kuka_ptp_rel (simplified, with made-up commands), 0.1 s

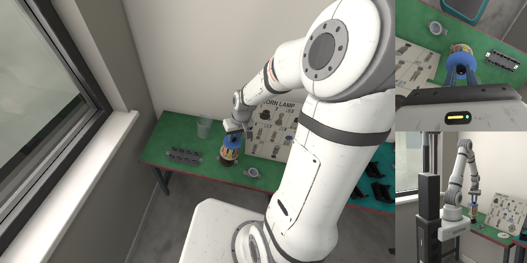R joints -21 18 128 0 34 170, 432 145 956, 1 0 -100, -52 85 0, 22. Torso joints 524. Base. Camera -5 172 1547, 58 18 -80, 30 -95 0

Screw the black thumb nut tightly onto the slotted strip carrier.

PTP_REL {A1 0.04, A2 0.02, A3 -0.02, A4 0.03, A5 0.01, A6 -0.06}
GRIP(37.0)
